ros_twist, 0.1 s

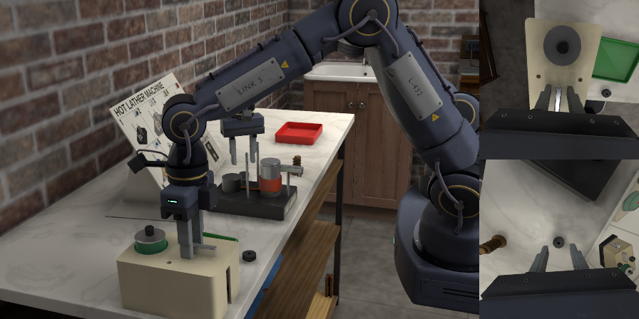R 598 -174 56, -1 0 -100, 84 55 -1, 41. L 492 393 108, 0 0 -100, -1 -100 0, 30. Base. Camera 132 1123 555, 32 -88 -34, -94 -34 -3

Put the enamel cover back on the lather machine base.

right_twist: {linear: {x: 0.000, y: 0.000, z: 0.000}, angular: {x: 0.00, y: 0.00, z: 0.00}}
right_gripper: {position: 0.041}
left_twist: {linear: {x: 0.000, y: 0.000, z: 0.000}, angular: {x: 0.00, y: 0.00, z: 0.00}}
left_gripper: {position: 0.000}
cmd_vel: {linear: {x: 0.000, y: 0.000}, angular: {z: 0.00}}
